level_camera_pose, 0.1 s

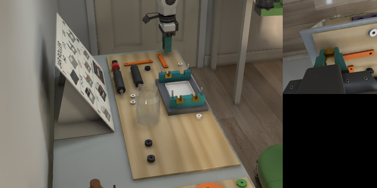R 90 756 1558, 0 100 -1, 19 -1 -98, 24. Base. Camera 796, -1 54 84, 100 3 0
R522689640500600499519499402024 B500500500

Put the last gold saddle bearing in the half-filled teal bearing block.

R523686635500600499540499408015
